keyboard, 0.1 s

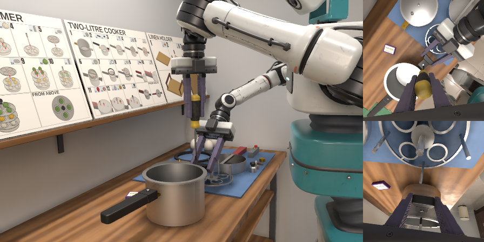R 56 312 982, -38 71 -59, 84 0 -55, 53. L 37 135 952, 0 100 0, 94 0 35, 29. Base. Camera 412, 0 16 99, 100 3 0

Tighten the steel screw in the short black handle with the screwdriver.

R> x10 L> q12 x29
